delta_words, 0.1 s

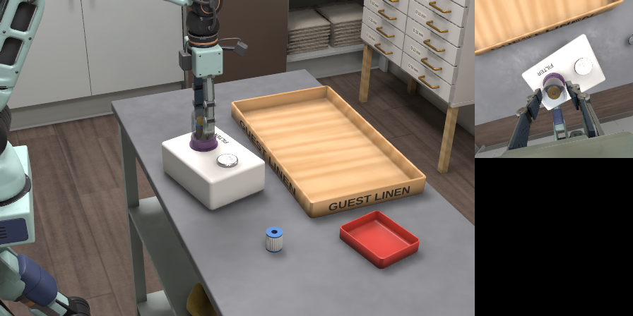R -73 819 1494, -1 100 0, 32 0 -95, 59. Base. Camera 974, 0 53 85, 100 0 0

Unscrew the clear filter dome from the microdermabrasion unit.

R right 0 tipaway 0 open 9 B500500500
